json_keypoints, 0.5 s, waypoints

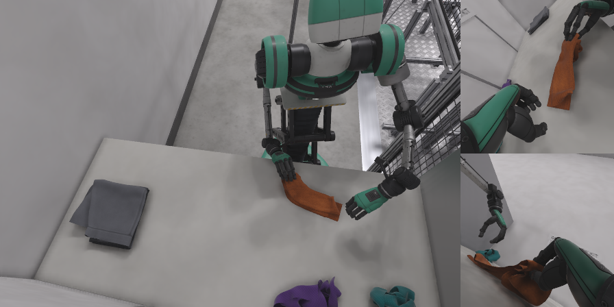R 366 -143 904, 92 25 -31, 30 7 95, 3, tips 16 34 124, 22 53 126, 5 51 128, -13 47 121, -27 49 109. L 528 74 930, 12 -3 -99, -23 97 -6, 34, tips 15 -22 124, 21 -71 125, 4 -71 125, -13 -72 122, -28 -74 109. Base. Camera 818 -356 1950, -49 -4 -87, 5 100 -8
{"right": {"points": [255.9, -172.5, 941.0, 362.8, -143.6, 893.3, 369.6, -142.0, 915.0], "thumb": [16.2, 34.1, 123.7], "index": [22.3, 52.6, 126.3], "middle": [4.6, 51.3, 127.6], "ring": [-12.8, 47.1, 121.3], "little": [-27.1, 48.8, 109.4]}, "left": {"points": [513.0, 78.0, 1048.7, 521.3, 100.7, 928.1, 533.9, 48.1, 931.2], "thumb": [15.0, -22.3, 124.3], "index": [21.1, -71.3, 125.5], "middle": [3.9, -71.4, 125.1], "ring": [-12.6, -71.8, 122.0], "little": [-28.0, -73.8, 109.3]}, "base": [0.0, 0.0, 0.000]}

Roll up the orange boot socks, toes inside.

{"right": {"points": [236.2, -178.1, 929.8, 344.8, -148.9, 886.6, 350.2, -147.7, 905.8], "thumb": [19.8, 71.9, 104.1], "index": [17.9, 26.7, 113.4], "middle": [5.0, 36.2, 118.6], "ring": [-12.7, 47.5, 121.6], "little": [-27.1, 49.3, 109.4]}, "left": {"points": [512.9, 78.0, 1049.0, 521.3, 100.6, 928.4, 533.8, 48.1, 931.5], "thumb": [14.9, -22.4, 124.3], "index": [21.4, -71.8, 125.0], "middle": [3.9, -72.4, 124.7], "ring": [-12.6, -71.9, 122.0], "little": [-27.9, -73.8, 109.2]}, "base": [0.0, 0.2, 0.000]}
